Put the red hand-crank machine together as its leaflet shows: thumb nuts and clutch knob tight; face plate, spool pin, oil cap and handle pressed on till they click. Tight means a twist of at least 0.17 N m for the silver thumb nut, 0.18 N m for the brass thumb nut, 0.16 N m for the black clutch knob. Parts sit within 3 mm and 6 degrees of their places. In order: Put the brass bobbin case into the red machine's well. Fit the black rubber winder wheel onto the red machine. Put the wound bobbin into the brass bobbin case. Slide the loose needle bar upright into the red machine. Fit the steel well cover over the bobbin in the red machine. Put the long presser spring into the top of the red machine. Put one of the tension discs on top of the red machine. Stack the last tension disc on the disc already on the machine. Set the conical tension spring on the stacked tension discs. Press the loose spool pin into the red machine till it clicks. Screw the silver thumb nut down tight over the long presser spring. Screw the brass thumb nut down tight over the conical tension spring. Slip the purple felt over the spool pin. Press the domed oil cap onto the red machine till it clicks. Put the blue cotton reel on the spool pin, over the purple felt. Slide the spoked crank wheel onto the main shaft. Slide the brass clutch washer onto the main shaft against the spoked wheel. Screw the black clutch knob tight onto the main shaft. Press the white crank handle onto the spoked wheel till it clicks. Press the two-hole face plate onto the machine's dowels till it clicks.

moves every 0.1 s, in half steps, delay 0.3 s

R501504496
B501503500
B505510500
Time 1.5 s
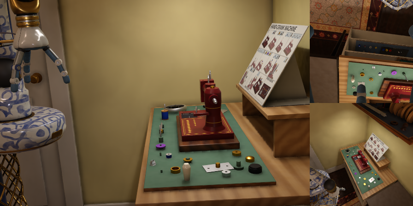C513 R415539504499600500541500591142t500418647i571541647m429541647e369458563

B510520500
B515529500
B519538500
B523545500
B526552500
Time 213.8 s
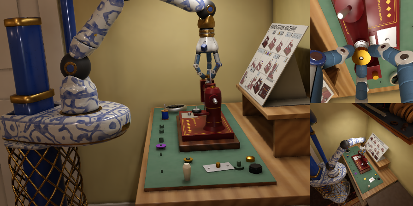C513 R549561613500600499430500571024t500480646i517510646m483511646e476474584

R502502498500610500500t500512495i486492493m513491494
R502502498500610500500
R502502498500612500500
R502502498500612500500i486493493m512491493
R502502498500612500500e496500541
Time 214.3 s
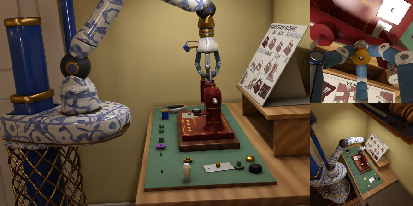C513 R549561613500600499526501597023t500480646i517509646m483511646e475473589

R501502496500612500500
R501502496500610500500
R501504496500612500500
R502504498500612500500
R502502498500612498500
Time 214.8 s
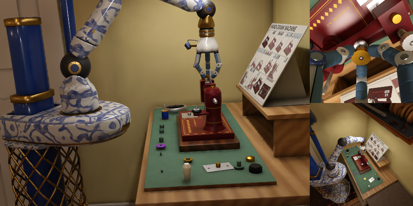C513 R549561613499600499596501528023t500480646i517509646m483510646e474472595

R501504496500612498500
R501504496500612500500
R502504498500612500500
R502504498500610500500
R500504498500610500500
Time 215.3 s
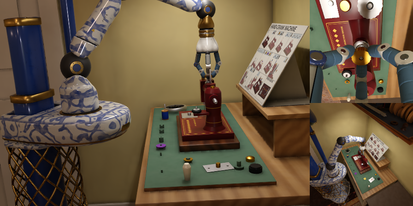C513 R549561613500600499573499432023t500480646i517510646m483510646e473472600

R502504498500612500500
R499504496500612500500
R499504496500610500500
R502504498500610500500
R502504498500612500500
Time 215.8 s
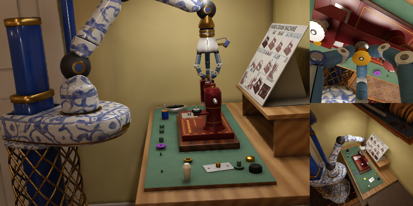C513 R549561613499600499479499402023t500481646i517510646m483511646e473473606

R500504498500612500500e494512543
R500504498500600500500
R502504498500560500500
R502504498500522500500m512490494
hold
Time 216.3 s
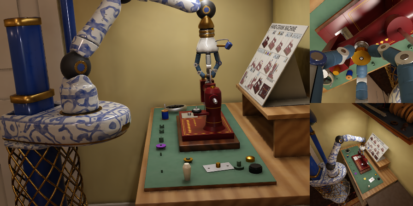C513 R549561613500600500406500466023t500481646i517510646m483511646e472474612

hold
Rt500508497i490495496m508493496
Rt500502499i497498499m503498499
Rt500499500i501500500m499500500
Rt500499500i501501500m499501500
Rt500498500i501501500m498501500
Rt500498500i501501500m498501500
Rt500497500i502501500m498501500
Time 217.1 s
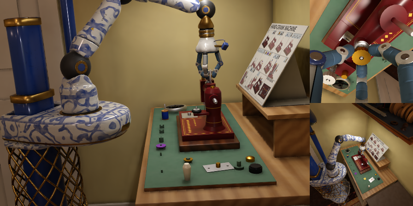C513 R549561613500600499401500484027t500479647i519510646m482511646e471475614

Rt500498500m499500500
hold
Rt500499500m499500500
R501502496500490500500i501501500
R501502496500450500500t500499500m498501500
R501502496500410500500
R501502496500392500500
R502504498500390502500
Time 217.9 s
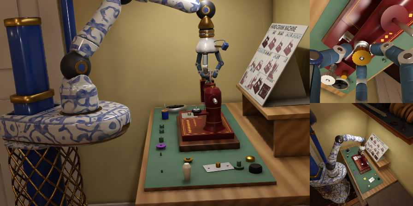C513 R549561613500600499402500481033t500475647i521512646m479512646e472475614

R502502498500390502500
R501502496500388500500
R499502496502388500500
R499502496502388500500
R501502496500390500500
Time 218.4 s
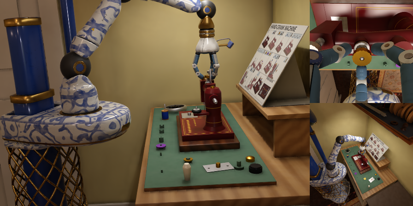C513 R549561613499600499457499410035t500475647i522513646m478513646e472474608

R501502496500390500500
R502502498500390502500
R501502496500388502500
R502504498500388500500
R501504496500388500500
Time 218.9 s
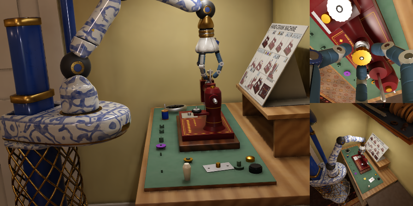C513 R549561613500600499555499416035t500475647i522513646m478513646e472472602

R501502496500388502500
R502502498500390502500
R502502498500390500500
R499502496500390500500
R499502496500390502500
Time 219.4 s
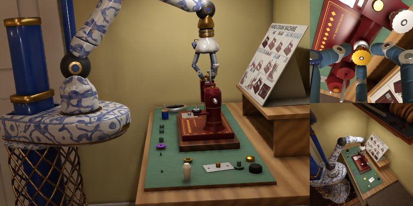C513 R549561613500600499600500504035t500475647i522513646m478513646e473472596

R501504496500388502500
R501504496500388502500
R501502496500388500500
R502502498502390500500e506504499
R502502498500390500500
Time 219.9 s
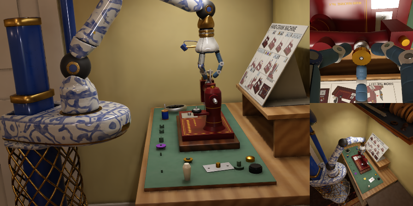C513 R549561613500600499548501588035t500475647i522513646m478513646e474472591

R501502496500388500500
R499502496500398502500
R499502496500438502500
hold
hold
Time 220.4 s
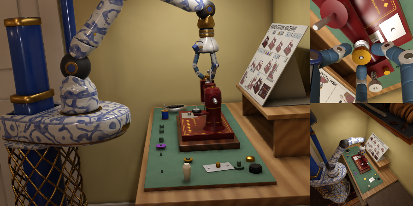C513 R549561613500600499450501586035t500475647i522513646m478513646e475473586

hold
hold
Rt500504500i497498500m502499500
Rt500505500i496498500m503498500
Rt500505500i496498500
Rt500503500i496498500m503498500
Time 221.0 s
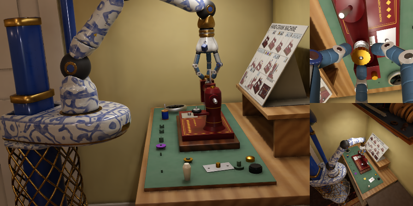C513 R549561613499600499428500570035t500475647i522513646m478513646e476474584

Rt500500499m503498500
Rt500509496i490494495m510494496
Rt500517492i481489489m518489490
Rt500521490i477487485m522487486
R501502496500508500500t500519491i478487486m521488487
R502502498500546500500t500518491i479487487m520489488
R502502498500584500500t500514493i483489490m516490491
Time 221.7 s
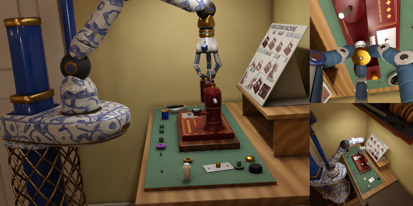C513 R549561613499600499428500570023t500480646i517510646m483510646e476474584

R502502498500600498500t500512495i485491492m513492493
R502502498500602498500t500514494i483490491m514490492
R502502498502602500500t500515493i481489489m516489491
R501502496502602500500t500516492i480489488m517489490
R501502496500604500500i481489489
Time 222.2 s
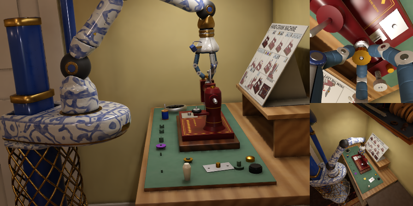C513 R549561613500600499480501598023t500481646i517509646m483511645e475473587

R502502498500604500500m516489490
R502502498500602500500
R502502498500602500500
R502504498500602500500i480489488m517489490
R501504496500602500500
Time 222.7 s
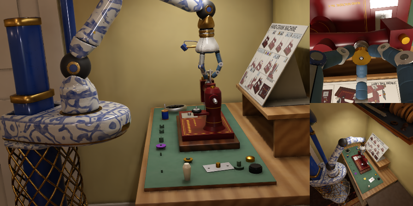C513 R549561613500600499569501573023t500481646i517509646m483510645e474472592

R501502496500602500500
R501502496500602498500
R501504496500604498500
R502504498500602500500
R502504498500602500500
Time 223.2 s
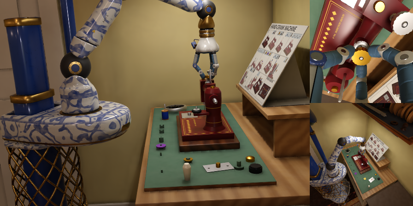C513 R549561613499600499599501487023t500481646i517510646m483510645e474472597

R501504496500602500500t500516492i480488488m518488489
R501502496500602500500
R501504496500598500500
R501504496500578498500
R500504498500558500500e494504531
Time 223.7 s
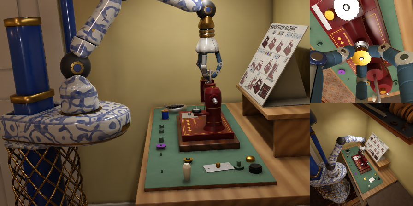C513 R549561613499600499547500412023t500481646i517510646m483510645e473473602

R502504498500548500500
R502504498500546500500
R502504498500546500500t500517491i479488487m518486488
R501504496500548500500
R502504498500548500500t500518491i478488486
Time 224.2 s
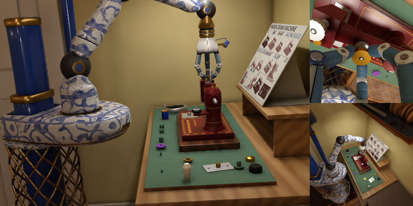C513 R549561613500600499487499401023t500481646i517509646m484511645e472473606

R502504498500546500500i477488486m519485488
R502504498500546500500t500519491i476488485m519484487
R502504498500546500500t500519490i475489485
R502502498500548502500i475490485m518482486
R502502498500548502500
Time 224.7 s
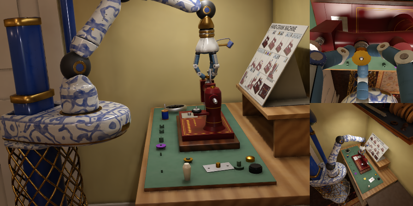C513 R549561613500600499446499416022t500481646i518508645m485512645e472474608

R500504498500546500500t500518491i475491486m517481487
R500504498500546500500
R502504498500548500500t501519491i473492485m516479487
R502504498500546500500
R502504498500534500500i473493485m515478487
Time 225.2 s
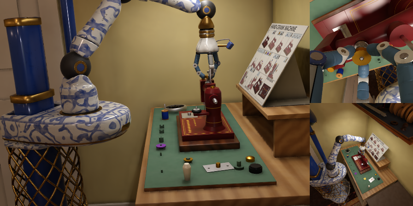C513 R549561613500600499416499446022t500481646i518507645m485513645e472474611

R502504498500522500500t501519490i473494485
R502504498500516500500t501518491i473495486m514478488
R502502498500498500500
Rt501518491i473496486m513477487
hold
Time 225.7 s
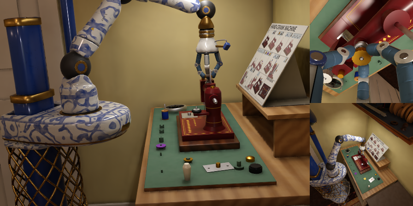C513 R549561613500600499403500474022t500481646i518506645m485513645e472475613

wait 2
Rt501516492i477496488m512479489
Rt500507497i490498496m506493496
Rt500499500i500500501m500500501
Rt500499500i501501500m499500500
Rt500498500i501501500m498500500
Rt500498499i501502499m497500499
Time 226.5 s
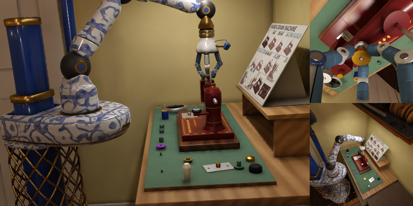C513 R549561613500600499404500472023t500481646i518507646m485513645e472475613

Rt500497500m497501500
Ri501502499
Rm499500500
Rm500499500
Rt500499500i501502501m499499501
Rt500498500m498499501
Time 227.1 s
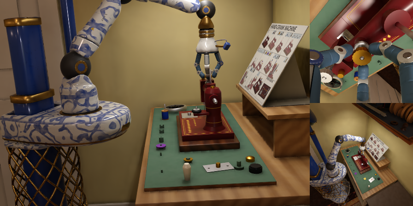C513 R549561613500600499404500472031t500476646i521510645m481515645e472475613

Ri501502501m497499501
R501502496t500497501i502502501m497500501
R499486496500498500500t500493500i505505500m493503500
R497466494500492500500t500494500i505504500m494503500
R475460483500472500500i504503500
R447468467500448502500
R423488454500440502500
R414510445500442502500
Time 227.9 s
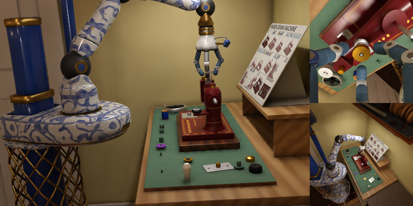C513 R549557613500600499405500469044t500469646i526515646m475515646e470474612

R413528443500444502500
R415536443500444502500
R419542443498444502500
R423550440498442502500
R431558439500442502500
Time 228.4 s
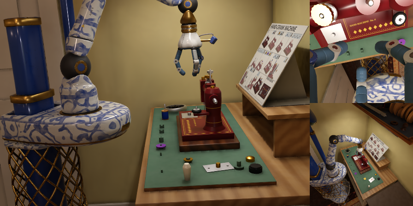C513 R529556602500600499431500427048t500468646i528516646m473516647e454462601

R439564440500442502500
R449574440498442500500
R458582441498442500500
R468588442500444502500
R476590443500448502500
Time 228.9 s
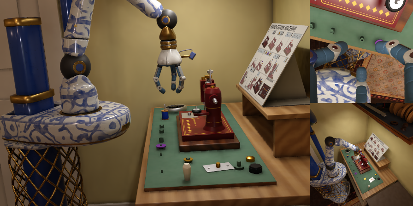C513 R509569587500600500478500403048t500468646i528516646m473516647e445458593

R480594444498448500500
R480594446498450500500
R484580458500462500500
R490564471500476500500
R494540487500488498500
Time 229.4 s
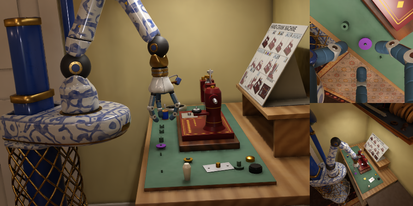C513 R500592573499600499528499404048t500468646i528516646m473516647e458463590

hold
R499504496
hold
hold
hold
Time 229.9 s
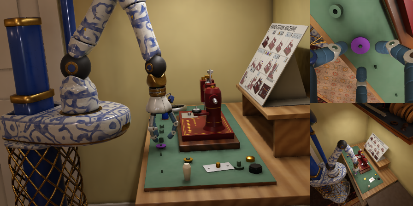C513 R497605567500600499547499412048t500468646i528516646m473516647e469469582

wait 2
R501506496
hold
R499504496
hold
R499510496
R500526498502498502500
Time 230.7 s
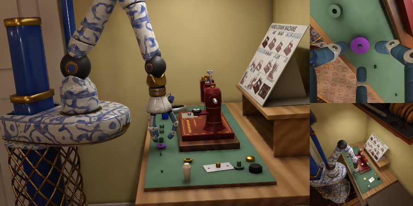C513 R498605567500600499546499411048t500468646i528516646m473516647e469469582

R500538500
R500542498
R500536498
hold
R501508496
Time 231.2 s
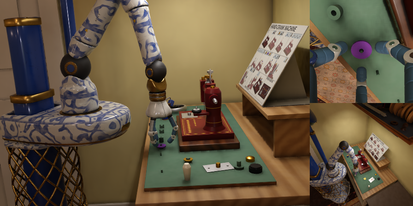C513 R497610567499600500547500412048t500468646i528516646m473516647e473471580

hold
hold
Rt500504500i497498500m504498500
Ri496498500m504497500
Rt500504500m504497500
Rt500504500i496498500m504497500
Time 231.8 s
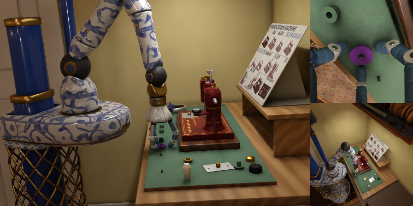C513 R497613567499600500547500412048t500468646i528516646m473516647e476474577

Rt500504500i496498500m504498500
Rt500504500i496498500m504498500
Rt500504500i496498500m504498500
R500504498t500501499i498499499m502499499
Rt500505498i494496497m507496497
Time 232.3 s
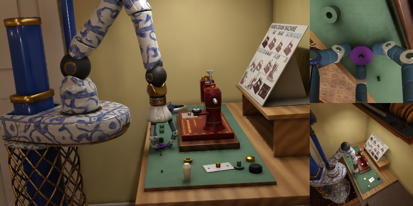C513 R497613567499600500547500412035t500475646i523513646m478512647e476474577

Rt500508496i489493494m511493494
Rt500509496i488493494m512493494
hold
Rt500509497i489494496
hold
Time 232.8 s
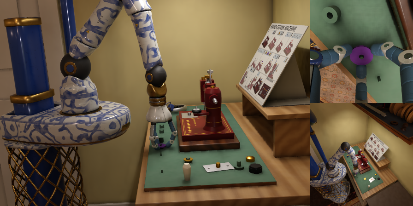C513 R497613567499600500547500412032t500476646i521512646m480512646e476474577

hold
R504484497500498500500
R508464501500494500500
R522442511500484500500
R539426519500474502500
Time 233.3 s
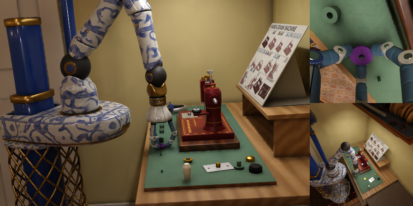C513 R497613567499600500547500412031t500477646i521512646m481511646e476474577

R548414524500468502500
R552410525500464502500
R554410527500464502500i489493495m510494496
R556410527500464500500
R554412527502464500500
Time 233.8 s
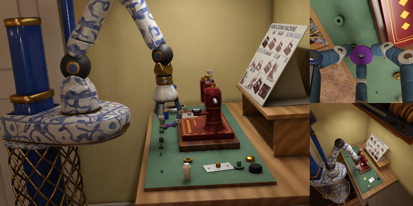C513 R505594572499600500564500423031t500477646i521512646m481511646e464466586

R556412529502464502500
R561414530500462502500
R563416532500464500500
R563418534500464500500
R567420535500464502500
